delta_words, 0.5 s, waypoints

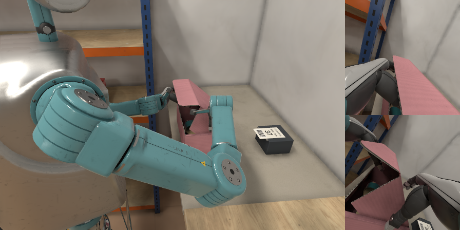R 161 483 773, 2 93 36, 21 -35 91, 96, tips 15 -13 123, 21 99 126, 4 106 125. L 52 461 895, 85 41 32, 28 14 -95, 96, tips 15 12 123, 21 -102 125, 4 -107 125. Base. Camera 664, 0 52 85, 100 0 0

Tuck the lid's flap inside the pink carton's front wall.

R down 2 near 1 tipaway 0 close 1t500500500i501491502m500500500 L right 0 tipaway 0t500496500i500496499m499499500 B500500500
